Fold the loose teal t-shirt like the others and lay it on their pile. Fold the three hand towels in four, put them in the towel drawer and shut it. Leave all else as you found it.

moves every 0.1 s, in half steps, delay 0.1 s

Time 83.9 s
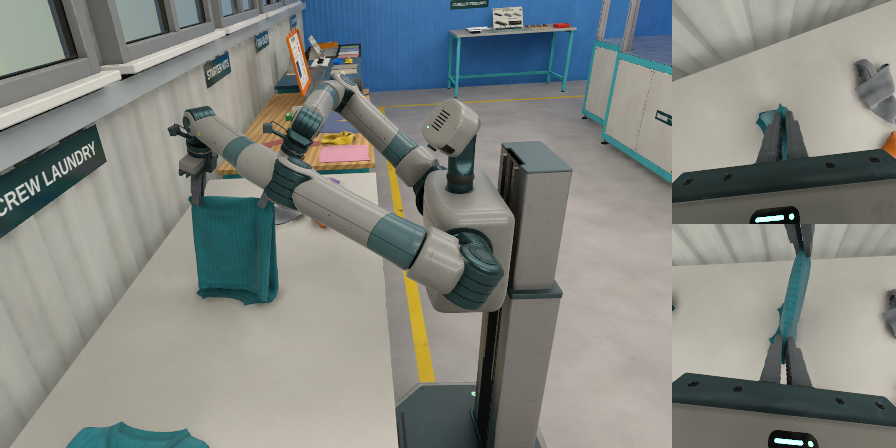C526 R438632554445583500518512598008e497575635 L389633567472593524531485594008e469593496

hold
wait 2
R504496498 L504496498
R504488498e500488500 L504488498e501494510
R504472498e500472500 L504474498e501478510
R504454498e500456500 L504454496e501462510
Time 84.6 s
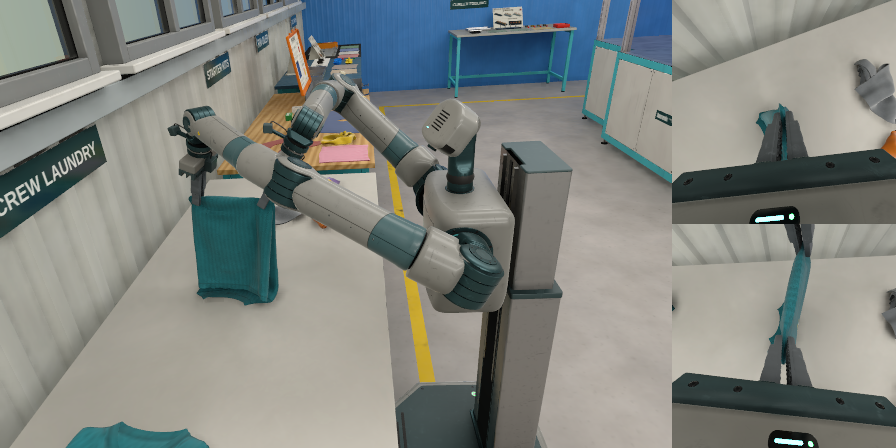C526 R438632554445583500518512598008e497573635 L389632567472593524531485594008e469592496

R504436496e500448498 L506438496e505454518
R502434498e500448498 L504434496e506454522
R502436498e498448500 L504438498e503454518
R502440498e496448500 L504440498e501454514
R502442498e496448500 L504442498e501452510
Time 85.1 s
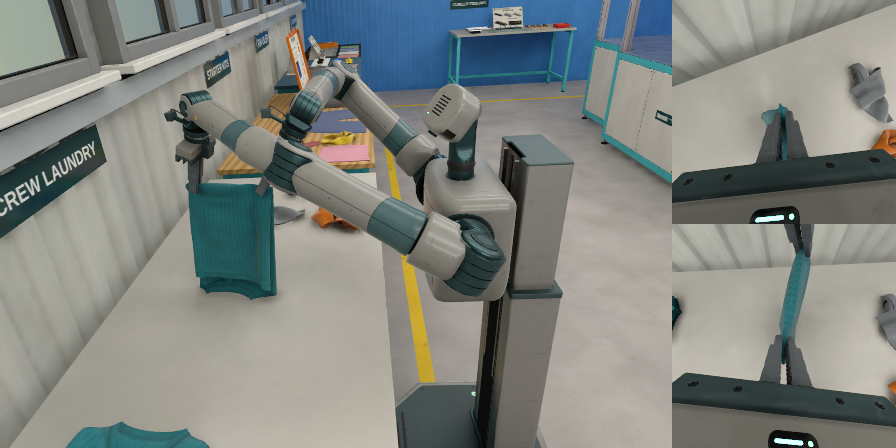C526 R438620554445583500518512598008e498562635 L389621567472593524530485594008e470581498

R502444498e496448500 L504444496e501452508
R504444498e496448500 L506444496e500452506
R504448498e496450500 L506448496e498452504
R504458498e492454501 L504458496e494456494
hold
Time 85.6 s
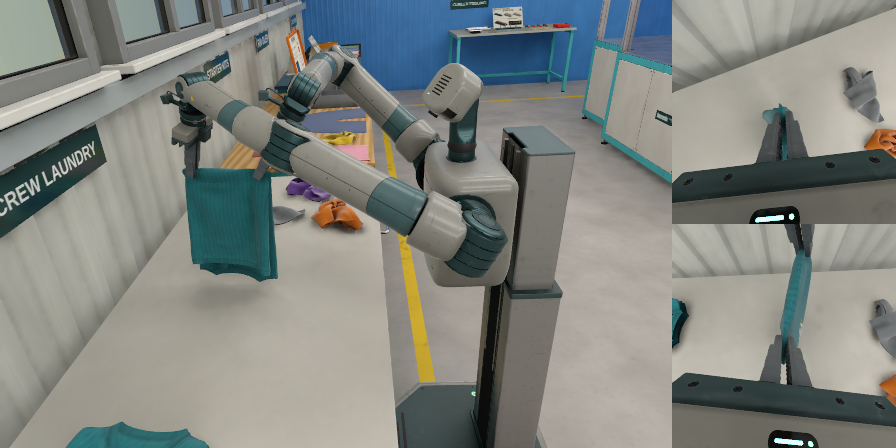C526 R438609554445583500518512598008e498551635 L389610567472593524531485594008e470570497

hold
hold
hold
hold
hold
